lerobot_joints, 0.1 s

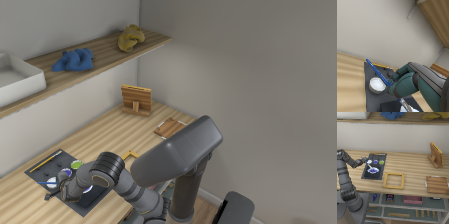R joints -27 36 -13 116 56 -36 0, 580 39 87, 49 3 -87, 69 -62 37, 6, tips 13 30 104, 17 48 105, 3 48 105. Torso joints 546. Base. Camera -147 433 1049, 38 -72 -58, -84 -53 10
{"j1.pos": -26.7, "j2.pos": 35.7, "j3.pos": -13.5, "j4.pos": 115.8, "j5.pos": 56.0, "j6.pos": -35.9, "j7.pos": 0.1, "grip.pos": 7, "thumb_x.pos": 12.7, "thumb_y.pos": 30.0, "thumb_z.pos": 104.5, "index_x.pos": 17.2, "index_y.pos": 48.4, "index_z.pos": 104.7, "middle_x.pos": 3.0, "middle_y.pos": 47.9, "middle_z.pos": 104.9, "t1.pos": 545.6, "forward.pos": 0.0, "left.pos": 0.0, "turn_left.pos": 0.0}

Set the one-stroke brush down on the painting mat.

{"j1.pos": -20.3, "j2.pos": 35.7, "j3.pos": -12.5, "j4.pos": 114.0, "j5.pos": 35.2, "j6.pos": -30.3, "j7.pos": 5.3, "grip.pos": 0, "thumb_x.pos": 12.9, "thumb_y.pos": 39.6, "thumb_z.pos": 101.8, "index_x.pos": 17.0, "index_y.pos": 43.1, "index_z.pos": 102.8, "middle_x.pos": 3.3, "middle_y.pos": 44.0, "middle_z.pos": 103.2, "t1.pos": 545.6, "forward.pos": 0.0, "left.pos": 0.0, "turn_left.pos": 0.0}
